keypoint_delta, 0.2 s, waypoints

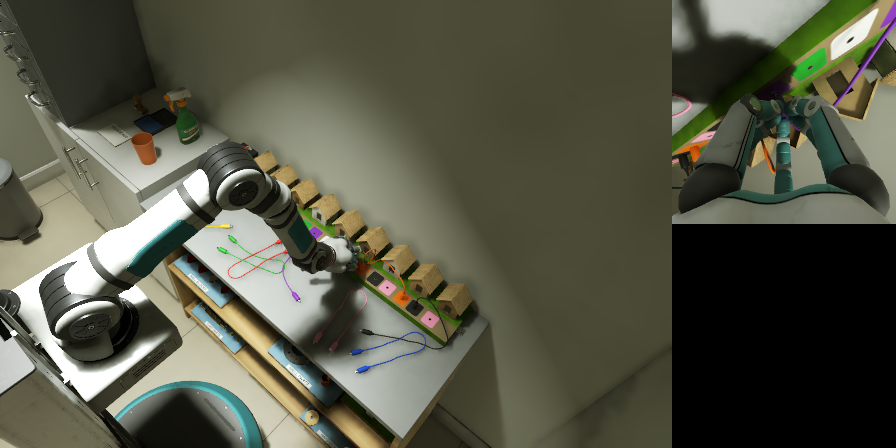R 106 1140 834, 48 68 55, 45 -73 51, 9, tips 0 -11 145, 10 -3 144, 10 9 145, -8 10 145, -11 -4 144. Base. Camera 1203, 4 77 64, 100 -6 0

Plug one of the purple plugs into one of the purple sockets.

R492512490515477517505488506t500501499i497500499m497499499r504497498l502501499
